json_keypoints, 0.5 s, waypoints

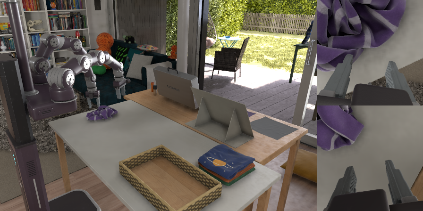R 571 105 946, 9 4 -100, 90 43 10, 50. L 416 248 854, 2 -4 -100, -73 68 -4, 56. Base. Camera -346 -1474 1602, 58 72 -38, 78 -63 0
{"right": {"points": [560.1, 100.2, 1065.7, 539.1, 89.7, 942.9, 602.0, 120.0, 949.6]}, "left": {"points": [413.5, 253.2, 973.4, 387.9, 274.0, 851.9, 443.4, 222.3, 855.1]}, "base": [0.0, 0.0, 0.000]}

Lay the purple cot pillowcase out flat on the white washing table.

{"right": {"points": [560.2, 100.2, 1065.8, 539.1, 89.6, 943.0, 602.0, 119.9, 949.6]}, "left": {"points": [414.3, 251.0, 932.3, 387.8, 274.4, 811.6, 443.3, 222.6, 813.2]}, "base": [0.0, 0.1, 0.000]}
